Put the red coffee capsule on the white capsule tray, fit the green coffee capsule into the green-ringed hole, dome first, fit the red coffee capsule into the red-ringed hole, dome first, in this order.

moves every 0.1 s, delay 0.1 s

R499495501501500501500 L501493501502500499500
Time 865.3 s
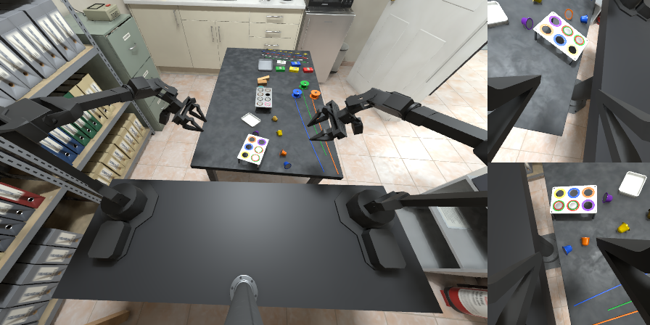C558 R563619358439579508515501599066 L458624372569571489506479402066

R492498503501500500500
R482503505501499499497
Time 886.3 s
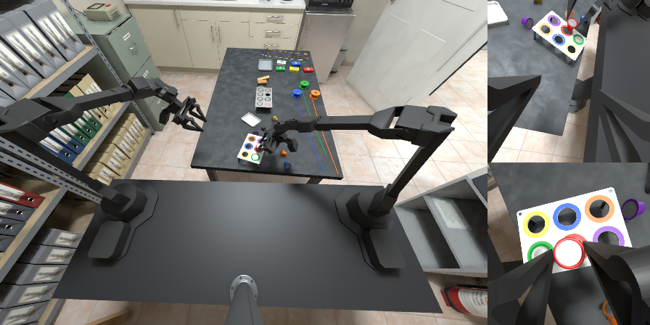C558 R519655369453586519540502592036 L458624372569572489506479402066

R494494510499502503500
R493498513499502503500
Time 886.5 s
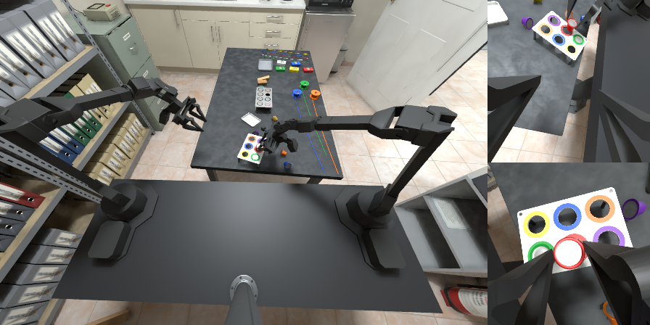C558 R519655369453586519540502592036 L458624372569572489506479402066

R493503513499502503500
R496510509
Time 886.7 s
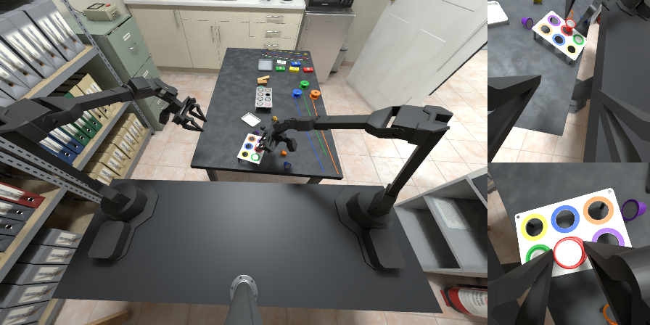C558 R518657371452586518541504591036 L458624372569572489506479402066

R498514505499501501500
R499514503
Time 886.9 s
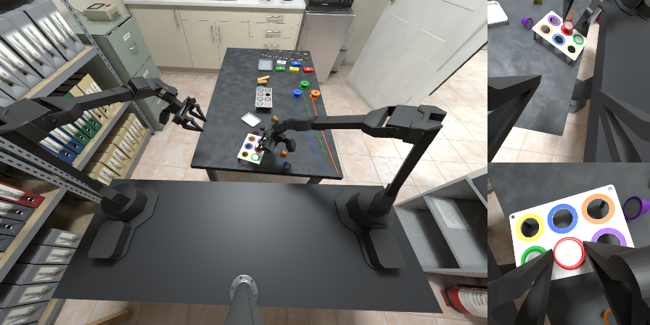C558 R518659372452586517541505591036 L458624372569572489506479402066

R501513500499501500500
R501508500
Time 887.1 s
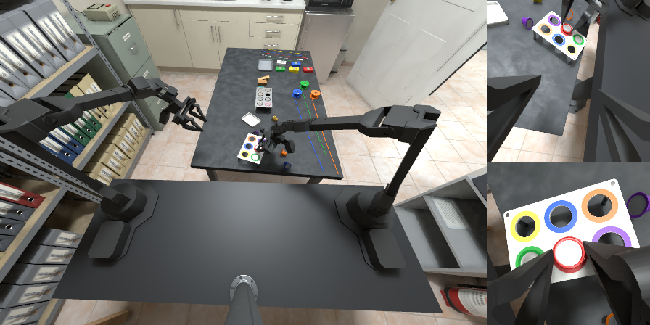C558 R518662372452586517541505591036 L458624372569572489506479402066

hold
hold
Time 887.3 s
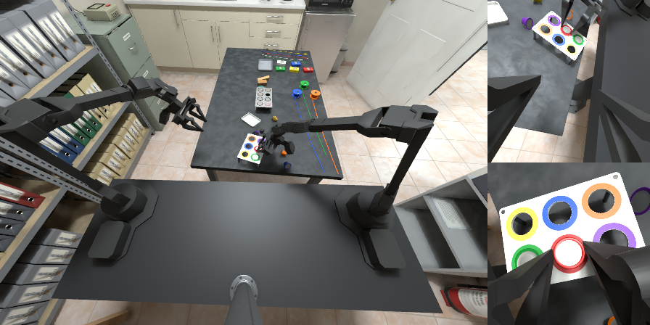C558 R518663372452586517541505591036 L458624372569572489506479402066

R500501501500500500511
hold
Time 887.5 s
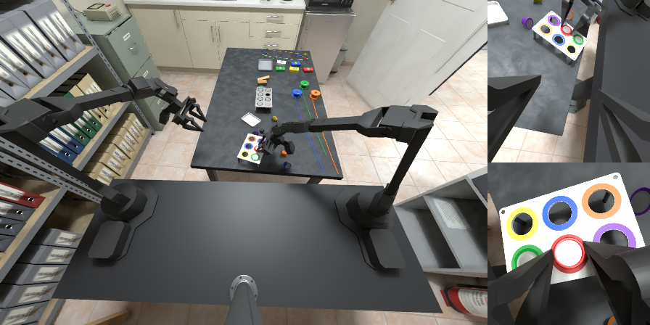C558 R518663372452586517541505591040 L458624372569572489506479402066

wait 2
R501498502500501500500
R498484503502501502500
R497468502503501503507
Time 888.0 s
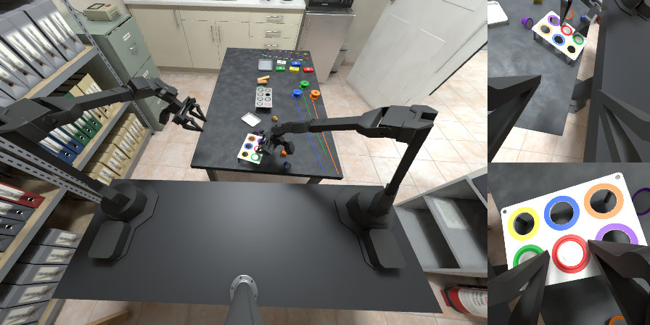C558 R518663371452586516541505591047 L458624372569572489506479402066

R504453499
R513439495503500503509
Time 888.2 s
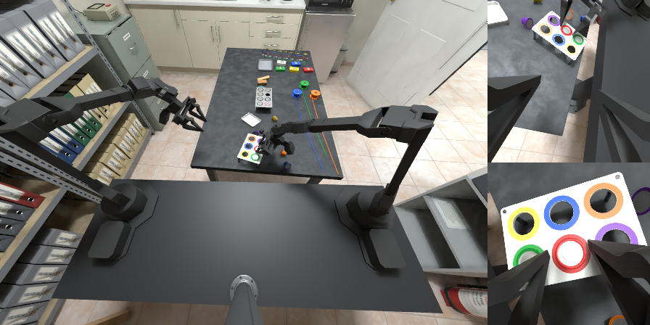C558 R518662371453587517542506591054 L458624372569572489506479402066

R525434489
R535437485502500501504
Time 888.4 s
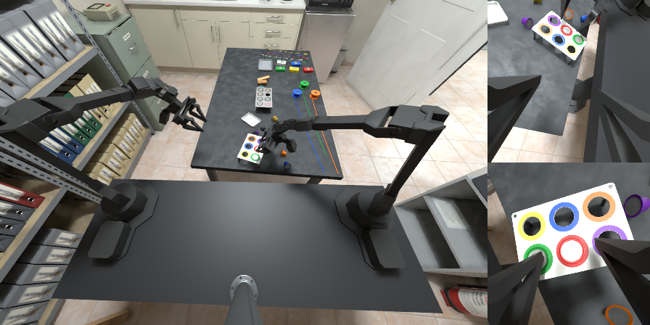C558 R519655370452586517542505591062 L458624372569572489506479402066

R535445486
R530455488
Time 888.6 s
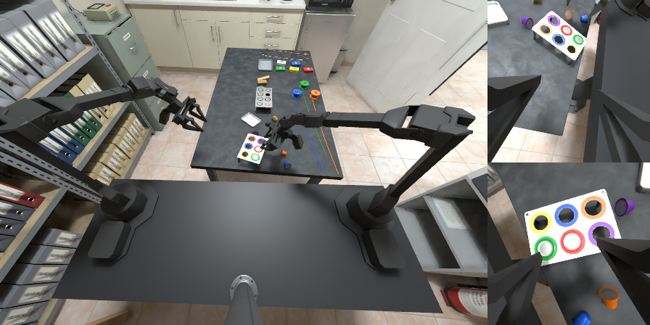C558 R524647368452586517541505591066 L458624372569572489506479402066

R519469492
hold
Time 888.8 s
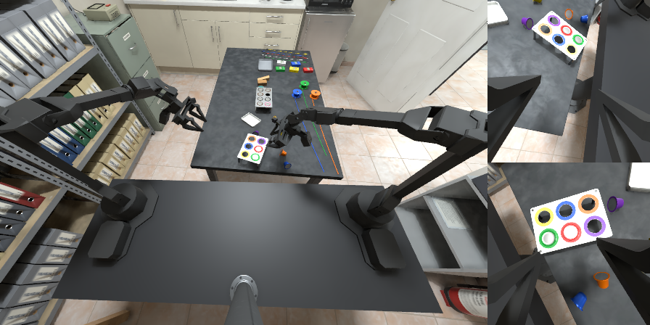C558 R530639366452586517541505591066 L458624372569572489506479402066

R504486499
hold
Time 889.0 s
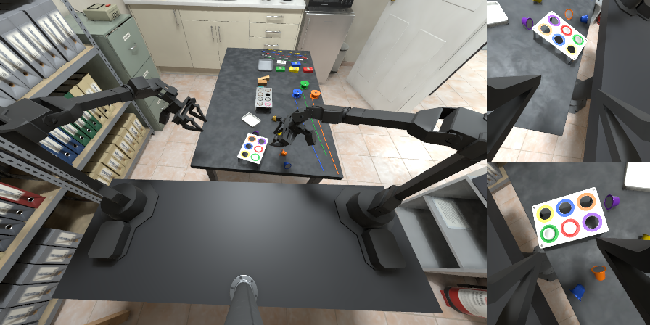C558 R532638365452586517541505591066 L458624372569572489506479402066

hold
hold
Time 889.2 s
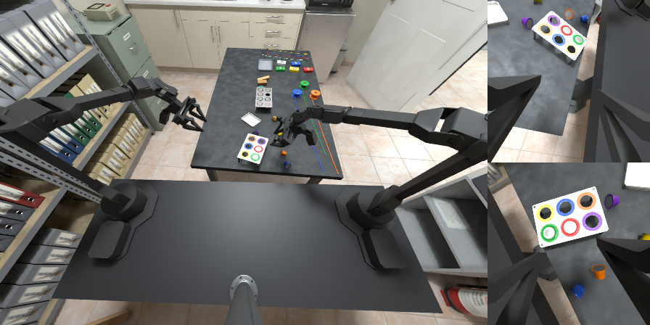C558 R532638365453586517541505591066 L458624372569572489506479402066

hold
hold
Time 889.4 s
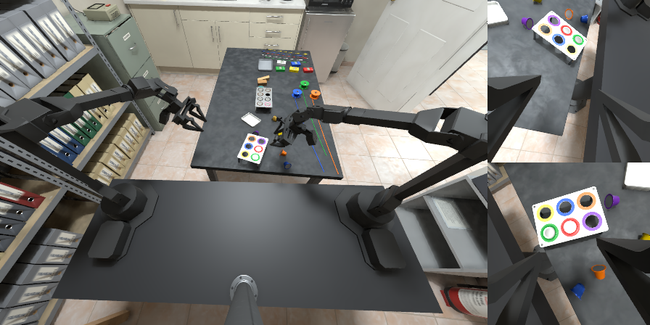C558 R532638365453586517541505591066 L458624372569572489506479402066

hold
hold
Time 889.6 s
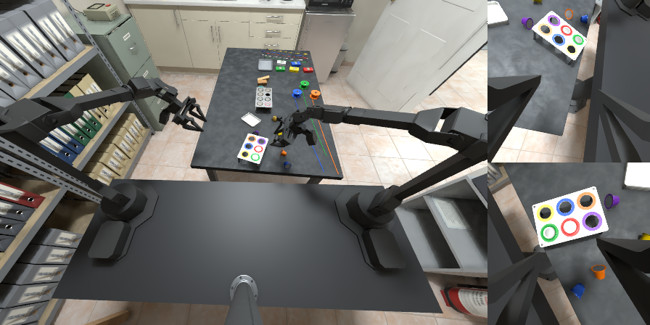C558 R532638365453586517541505591066 L458624372569572489506479402066

hold
hold
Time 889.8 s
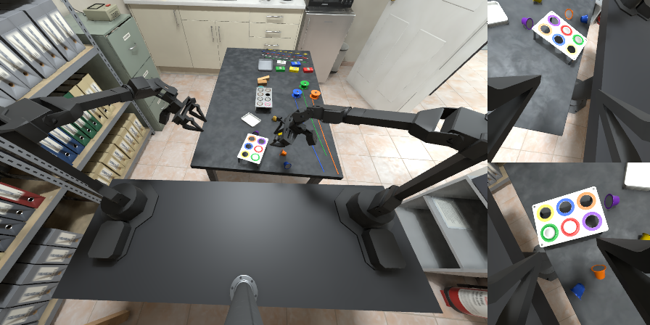C558 R532638365453586517541505591066 L458624372569572489506479402066

done
